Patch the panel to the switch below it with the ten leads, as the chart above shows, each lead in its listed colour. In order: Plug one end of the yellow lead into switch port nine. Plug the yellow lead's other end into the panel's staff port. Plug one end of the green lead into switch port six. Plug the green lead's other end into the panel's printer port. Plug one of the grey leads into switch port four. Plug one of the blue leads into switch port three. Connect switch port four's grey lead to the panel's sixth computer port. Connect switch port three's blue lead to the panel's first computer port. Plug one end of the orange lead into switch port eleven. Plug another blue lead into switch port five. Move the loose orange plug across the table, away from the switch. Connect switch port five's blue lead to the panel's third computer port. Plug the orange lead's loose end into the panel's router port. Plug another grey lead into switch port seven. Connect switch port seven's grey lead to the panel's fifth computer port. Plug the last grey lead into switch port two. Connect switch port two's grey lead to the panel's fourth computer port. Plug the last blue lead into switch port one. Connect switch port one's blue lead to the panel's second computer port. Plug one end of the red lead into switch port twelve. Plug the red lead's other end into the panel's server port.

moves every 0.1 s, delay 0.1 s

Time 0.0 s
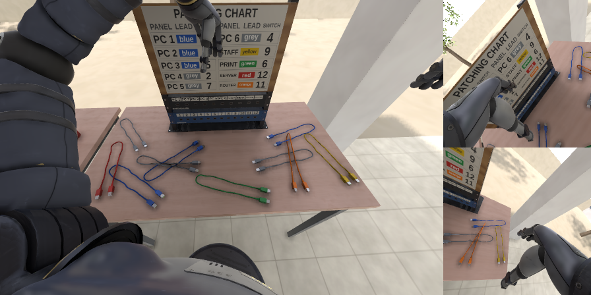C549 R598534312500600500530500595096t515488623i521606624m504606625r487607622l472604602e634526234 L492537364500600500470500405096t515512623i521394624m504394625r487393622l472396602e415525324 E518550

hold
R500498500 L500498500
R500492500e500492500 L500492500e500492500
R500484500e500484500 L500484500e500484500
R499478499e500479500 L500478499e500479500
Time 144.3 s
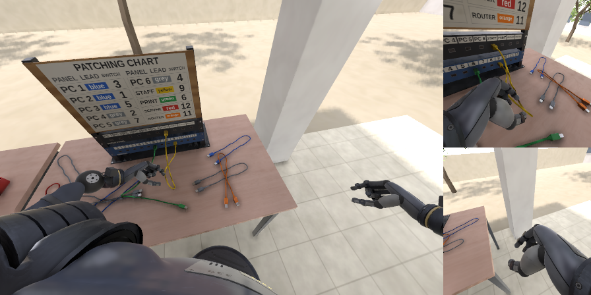C549 R611615301442577528543500590016t515525624i515569626m506543574r490540566l478539560e608610195 L436639325569572489484500401018t515476624i515430625m507457574r490460566l479461559e376584233 E518550

R500500500 L518510472500509500500e509510485
L524515462e517513469
L527520461e518511468
L525522467e515507477
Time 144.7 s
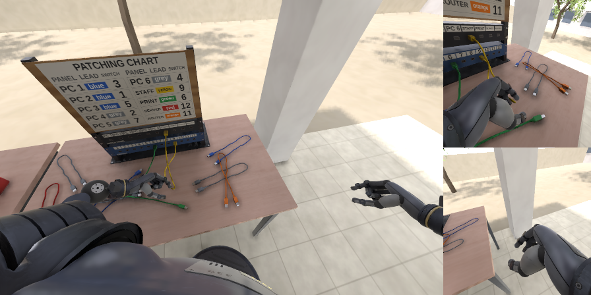C549 R611615301442577528543500590016t515525624i515569626m506543574r490540566l478539560e608610195 L445644311567572481473500404018t515476624i515430625m507457574r490460566l479461559e381589226 E518550

L517521480e511507488
L510517492e507507496
L504509498e503505500
Le500501501
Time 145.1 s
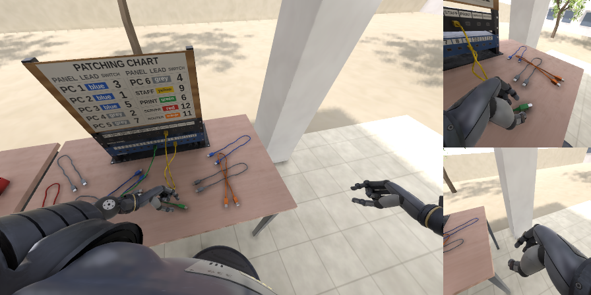C549 R611615301442577528543500590016t515525624i515569626m506543574r490540566l478539560e608610195 L452652304567572481473500404018t515476624i515430625m507457574r490460566l479461559e386592220 E518550

hold
L500500500
L501502500
L507509502
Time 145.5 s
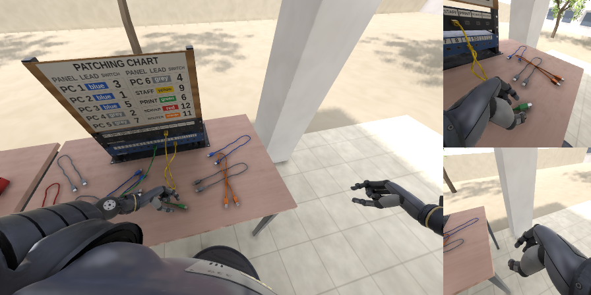C549 R611615301442577528543500590016t515525624i515569626m506543574r490540566l478539560e608610195 L452652304567572481473500404018t515476624i515430625m507457574r490460566l479461559e386592220 E518550

L513516503
L511518502
L505516500
L501509499
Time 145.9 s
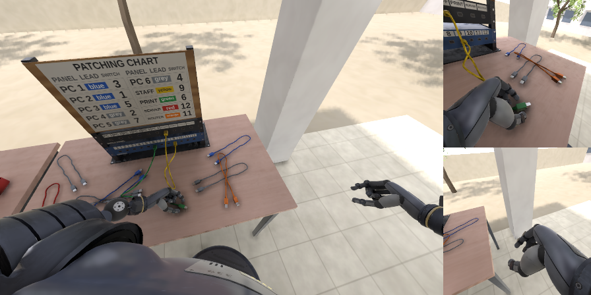C549 R611615301442577528543500590016t515525624i515569626m506543574r490540566l478539560e608610195 L456659305567572481473500404018t515476624i515430625m507457574r490460566l479461559e388596222 E518550

hold
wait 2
Lt499496500i500505500
hold
Li500505500
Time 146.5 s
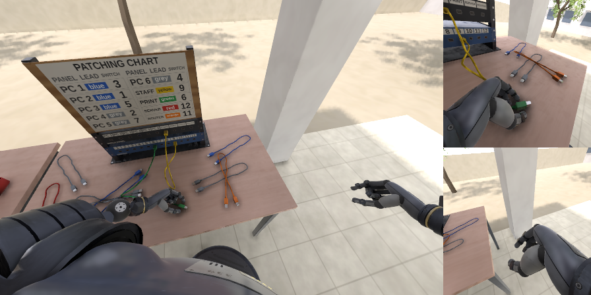C549 R611615301442577528543500590016t515525624i515569626m506543574r490540566l478539560e608610195 L456660305567572482473501404016t516475624i515432626m507457574r490460566l479461559e389597222 E518550

Lt499496500i500506500
Lt499496500i500506500
L500502499t499496500i500507499
Lt499496500i500508499
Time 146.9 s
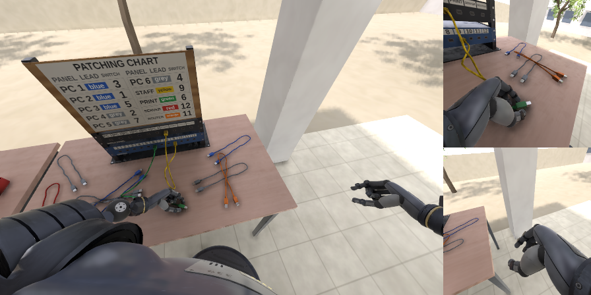C549 R611615301442577528543500590016t515525624i515569626m506543574r490540566l478539560e608610195 L456660305567572482473501404009t516470624i516437626m507456574r490460566l479461559e389598222 E518550

Lt499496500
Lt499496500i501505500
Lt498499499i500501499
Lt499493498i501506498m500500499r500500499
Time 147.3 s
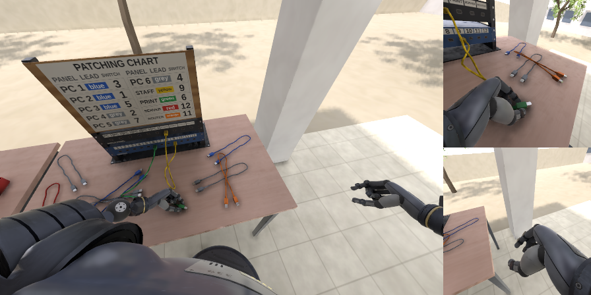C549 R611615301442577528543500590016t515525624i515569626m506543574r490540566l478539560e608610195 L456660305567572482473500404005t517468625i516442626m507456574r490460566l479461559e389598222 E518550

Lt500488496i502511496m500500497r500500497l500500497
Lt499485495i502514495
Lm500500497r500500497
Lm500500497r500500497l501499498
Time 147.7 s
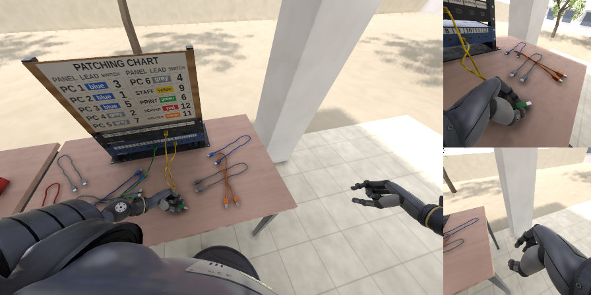C549 R611615301442577528543500590016t515525624i515569626m506543574r490540566l478539560e608610195 L456660305567572481473500404003t517467624i516443625m507456572r490460563l479461557e389598222 E518550

Lt500487496m500500497l501499498
Lm500500497r500500497l501499498
Lm500500497r500500497l500500498
hold
Lm500500497r500499497l500500498
hold
Lm500500497
Lm500499498r499499499l500499499
L499494501
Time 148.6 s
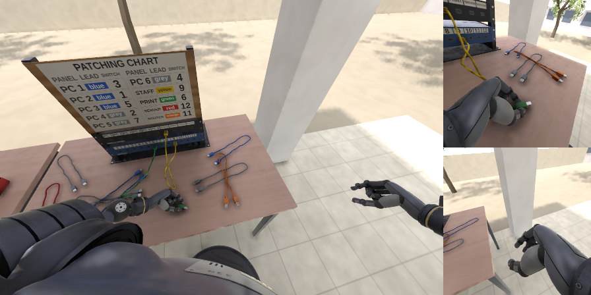C549 R611615301442577528543500590016t515525624i515569626m506543574r490540566l478539560e608610195 L456660305567572481473500404003t517467624i516443625m507456565r491459557l479460552e389598222 E518550

L499483504
L498472512t500489497i502511496m500500499r500498499
L496465522499499501500t500493498i501507498
L496468524496495501500t500495499i501505499m499500500r500499500
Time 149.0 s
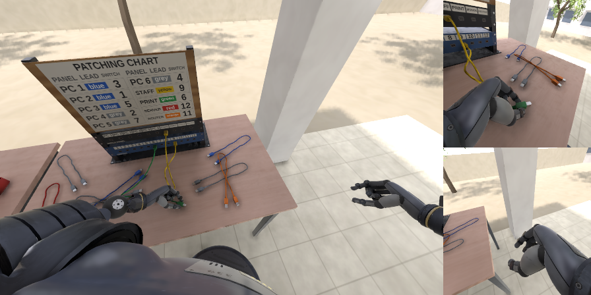C549 R611615301442577528543500590016t515525624i515569626m506543574r490540566l478539560e608610195 L455653307567572481473500404003t516467624i516443625m507455563r490458556l478459551e386595224 E518550

L497479519492490501500m500500501r500500501l500500501
L498488514489486502500i501506498m500500502
L498490513489485502500r500501501
L498493510491488501500
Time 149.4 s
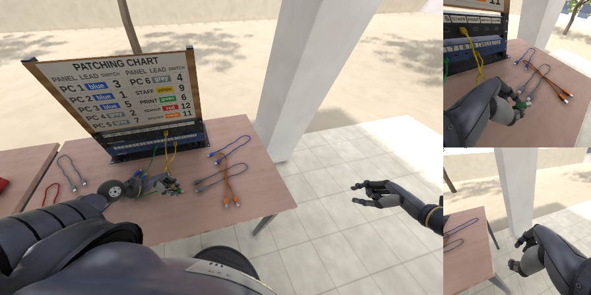C549 R611615301442577528543500590016t515525624i515569626m506543574r490540566l478539560e608610195 L454643316568572482486489402004t516468624i516442626m507455564r490457557l478459552e381591230 E518550

L499497505
hold
hold
hold
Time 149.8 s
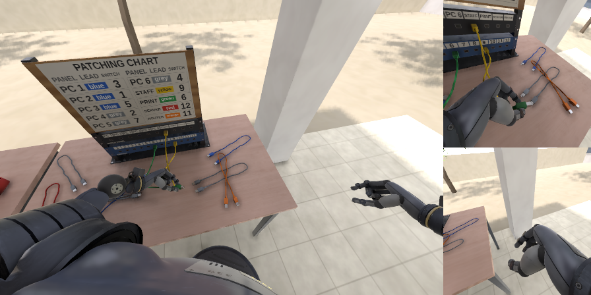C549 R611615301442577528543500590016t515525624i515569626m506543574r490540566l478539560e608610195 L453641318569571484497481402004t516468624i516443625m507455565r490458557l478459552e382593232 E518550

hold
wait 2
L501500500
hold
hold
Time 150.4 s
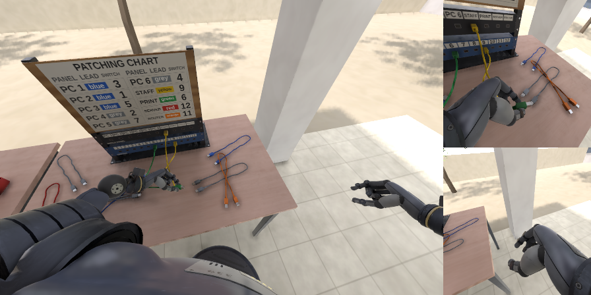C549 R611615301442577528543500590016t515525624i515569626m506543574r490540566l478539560e608610195 L454641319569571484497481402004t516468624i516443625m507455565r490458557l478459552e382593232 E518550

hold
L497487514
L495475528499499500500
L495476528496494500500t502493498
L496484520492489500500
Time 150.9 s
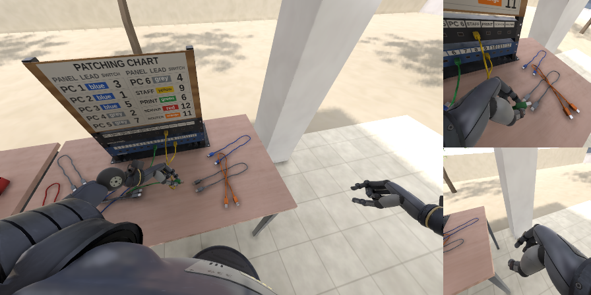C549 R611615301442577528543500590016t515525624i515569626m506543574r490540566l478539560e608610195 L453636325569571484497481402004t516468624i516443625m507455565r490458557l478459552e380592238 E518550

L498490513490487499500
L498492510489486499500
L498493510488485498500
L498494512488485498500
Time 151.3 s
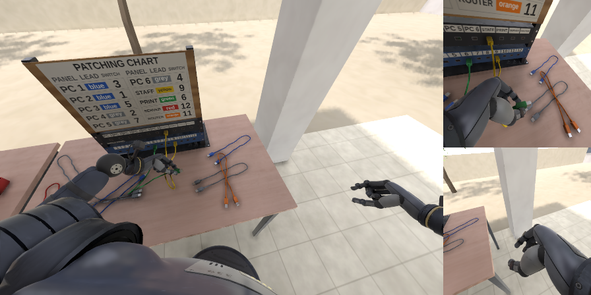C549 R611615301442577528543500590016t515525624i515569626m506543574r490540566l478539560e608610195 L451630331572568487515467407004t517467624i516442625m507455565r490458557l478459552e380594244 E518550

L498495512488485497500t500494498
L497495511489485496500
L497495511489485495500
L497495511489485495500
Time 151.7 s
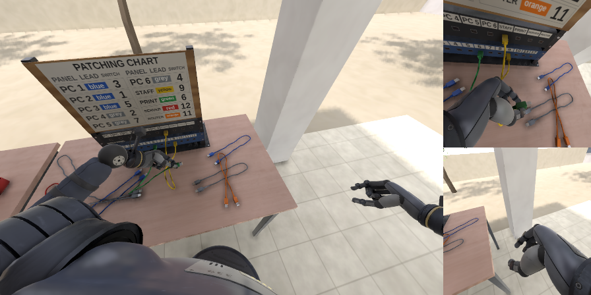C549 R611615301442577528543500590016t515525624i515569626m506543574r490540566l478539560e608610195 L450628336578562493533450420004t517467624i516442625m507455565r490458557l478459552e380595250 E518550

L497495512490485495500
L498496512490485494500
L498497511490485493500
L497496511491485493500
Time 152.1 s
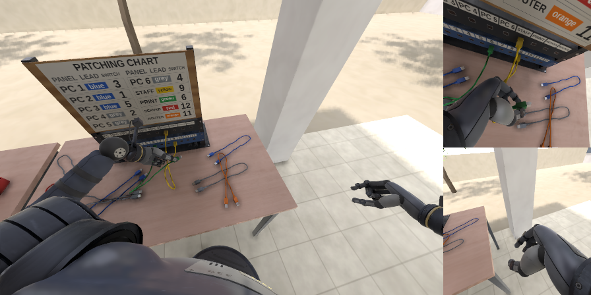C549 R611615301442577528543500590016t515525624i515569626m506543574r490540566l478539560e608610195 L449625342584555502544435438004t516467624i516442625m507455565r490458557l478459552e382597255 E518550

L497496511492485492500
L497497511492485491500
L497497510492486491500
L498496511493486491500
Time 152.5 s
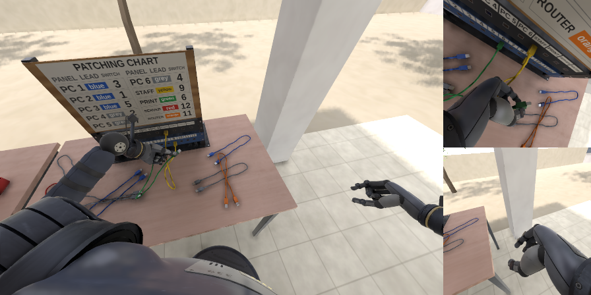C549 R611615301442577528543500590016t515525624i515569626m506543574r490540566l478539560e608610195 L448624347588545516547423458004t516467624i516442625m507455565r490458557l478459552e384600258 E518550

L498497511493485491500
L498497510494485490500
L498498510494485490500
L498498511495485489500
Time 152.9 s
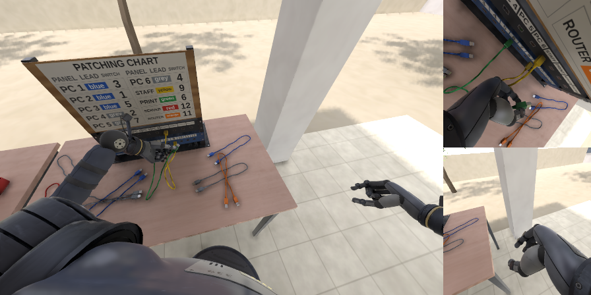C549 R611615301442577528543500590016t515525624i515569626m506543574r490540566l478539560e608610195 L447622353588535531543413477004t516467624i516442625m507455565r490458557l478459552e387604259 E518550

L498498511496485489500
L498499511496485489500
L498500511497485489500
L498501511498485488500t499494499
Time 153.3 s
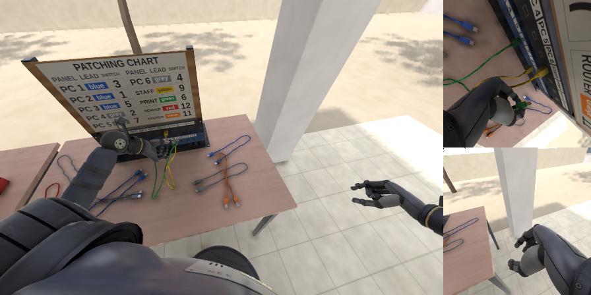C549 R611615301442577528543500590016t515525624i515569626m506543574r490540566l478539560e608610195 L446621358584523549531405492004t516467624i516442625m507455565r490458557l478459552e392609259 E518550

L499502511498485488500
L499503511499485489500
L499504511500485489500
L498505511500485488500
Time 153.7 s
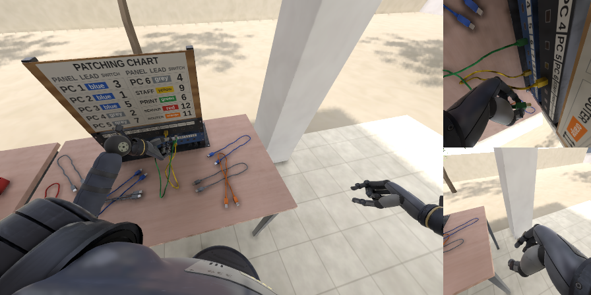C549 R611615301442577528543500590016t515525624i515569626m506543574r490540566l478539560e608610195 L445621364574510567515401499004t514467624i516442625m507455565r490458557l478459552e399616257 E518550

L498506512501487489500t501493498i501508498
L498507514501489492500t501491497i501509497r500499500
L498505513501494496500t501493498i501508498m500500499r500499499
L498502511
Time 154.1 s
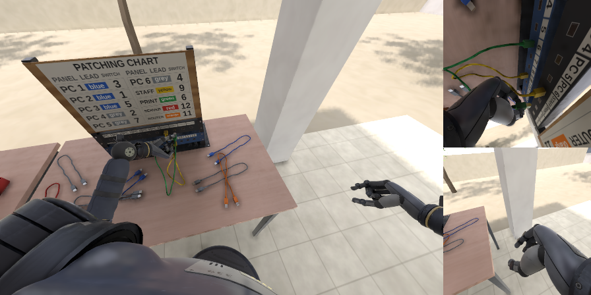C549 R611615301442577528543500590016t515525624i515569626m506543574r490540566l478539560e608610195 L444623370560499580499400500004t514467624i516442626m507455565r490458557l478459552e408622255 E518550

L498500508m500501500r499500500
L498500505500500500500
L500499502m500500501
Lr500500501
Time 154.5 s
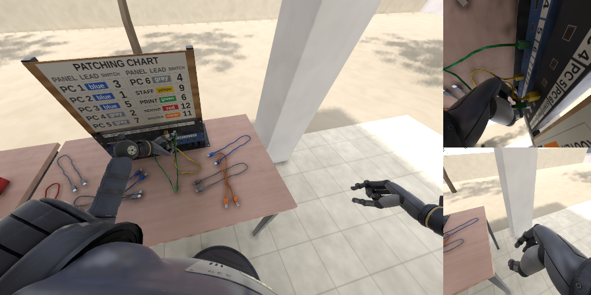C549 R611615301442577528543500590016t515525624i515569626m506543574r490540566l478539560e608610195 L443624373558498581498400499003t514467624i516442626m507456564r490457557l478459552e409622258 E518550

hold
hold
hold
hold
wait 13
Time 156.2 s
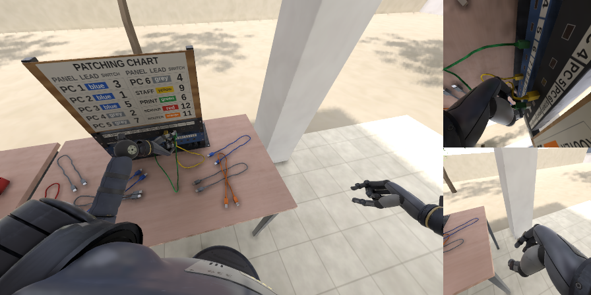C549 R611615301442577528543500590016t515525624i515569626m506543574r490540566l478539560e608610195 L443624373558498581498400499003t514467624i516442626m507455565r490457558l478459552e409622258 E518550

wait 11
L499499500496499499500e495496504
L499499500492498498500
L499498501491498498500
L499498501491499498500
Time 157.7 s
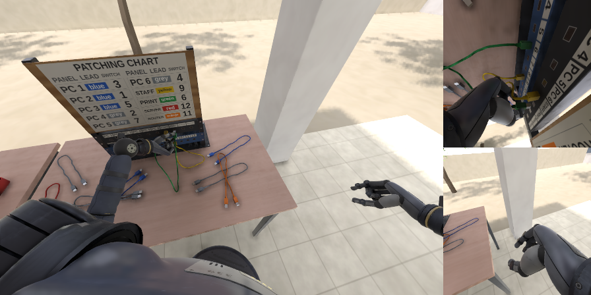C549 R611615301442577528543500590016t515525624i515569626m506543574r490540566l478539560e608610195 L442624373557502582496400505003t514467624i516442626m507455565r490457558l478459552e408621259 E518550

L499499502t501493498
L499499503498500499500t502491498i502510497r500500499
Lt501493498i501509497m500500499
Li501508498
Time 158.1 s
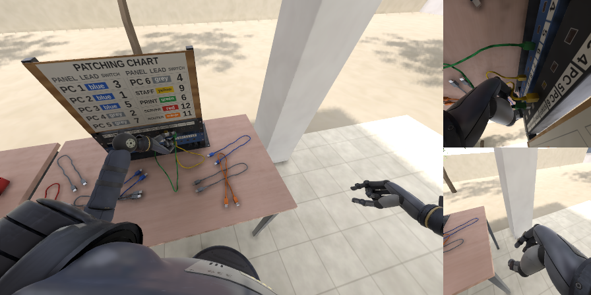C549 R611615301442577528543500590016t515525624i515569626m506543574r490540566l478539560e608610195 L442624374556508582494401514003t514467624i516442626m507455565r490457558l478459552e407620263 E518550

hold
Lm500500501
hold
hold
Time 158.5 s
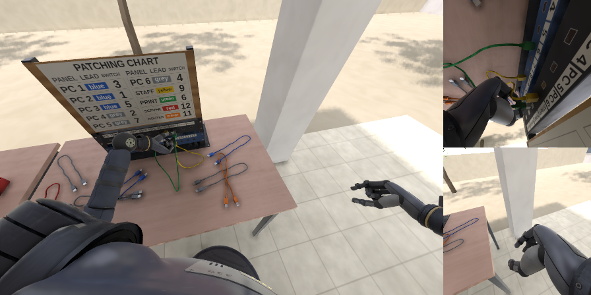C549 R611615301442577528543500590016t515525624i515569626m506543574r490540566l478539560e608610195 L442623374556508582494401514003t514467624i516442626m507455564r490458557l478459552e407620263 E518550

hold
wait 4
L500500500499500500500
L500499501497500500500
L499499503
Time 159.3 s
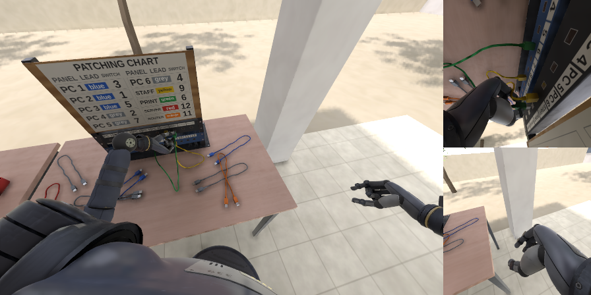C549 R611615301442577528543500590016t515525624i515569626m506543574r490540566l478539560e608610195 L442624374556508582493401514003t514467624i516442626m507455565r490458557l478459552e407620263 E518550

L499500505t502492499i502510497r500500501
L499499506t502493499i502509497
L498498507
L498498507t501491497i501511496r500500499
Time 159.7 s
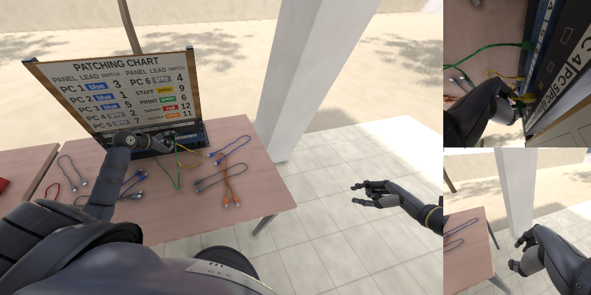C549 R611615301442577528543500590016t515525624i515569626m506543574r490540566l478539560e608610195 L442623376556510582493402516003t514467625i516442626m507455565r490458558l478459552e406619266 E518550

L498498507t502489497i501512496m500500499
L499498506t503488497i502514496m500500498l500500499
Lt503487497i503516495r500499499
Lt503486496i503517494
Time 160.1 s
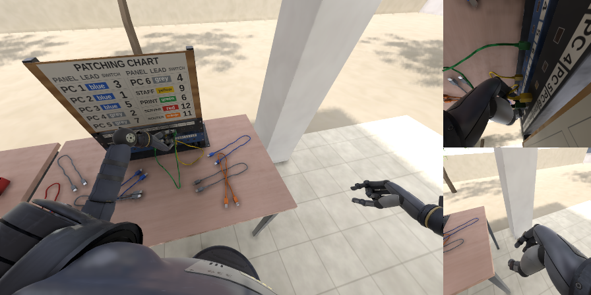C549 R611615301442577528543500590016t515525624i515569626m506543574r490540566l478539560e608610195 L441623378556510582493402517002t513465624i516441626m507455564r490458557l478459552e406619268 E518550

Lt503485495i503519493r500499499
hold
hold
hold
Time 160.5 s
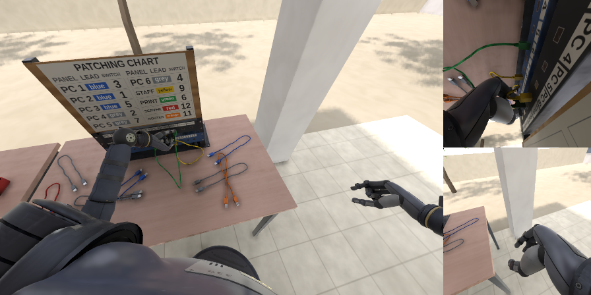C549 R611615301442577528543500590016t515525624i515569626m506543574r490540566l478539560e608610195 L441623378556510582493402517002t513465624i516441626m507455563r490457556l478459551e406619268 E518550

hold
hold
hold
hold
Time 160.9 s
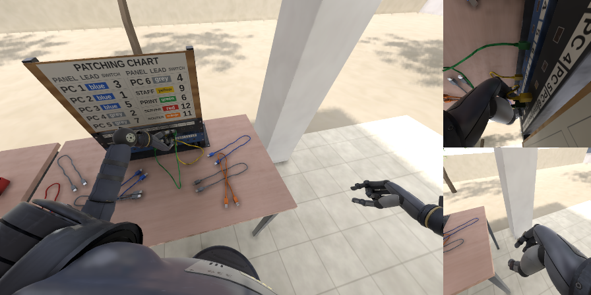C549 R611615301442577528543500590016t515525624i515569626m506543574r490540566l478539560e608610195 L441623378556510582493402517002t513464624i516441626m507455563r490457556l478459551e406619268 E518550

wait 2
L500500502t503486496i503518494
L500500501t503493497i502510496m499500502r500501502l501501502
L500499500t502501499i500500498m499501504r500502506l501501503
L500499500501500500500t502505500i500495499m500501506l501502507
L502501497505501501500t501505500i499495499l500501504
